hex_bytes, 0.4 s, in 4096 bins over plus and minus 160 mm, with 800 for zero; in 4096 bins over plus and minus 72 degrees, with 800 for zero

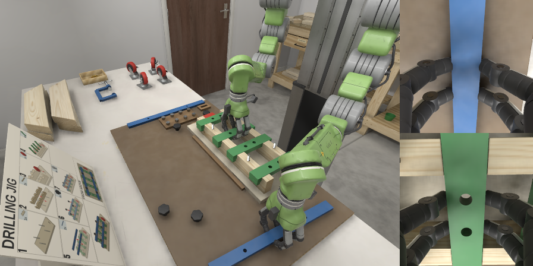R 126 536 700, 0 100 0, 53 0 -85, 31, tips 19 -24 146, 18 24 145, -18 23 145, -18 -24 145. L 202 594 322, 0 100 0, 44 0 -90, 23, tips 19 19 145, 18 -20 146, -18 -20 145, -18 19 145. Base. Camera 1481, -1 61 79, 100 1 0

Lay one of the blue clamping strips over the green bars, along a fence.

7FE8017E9800800800B158026498BC800A46921800A459218005BD91B800800800800800800EFA800800800800800800800800800800800800800800800
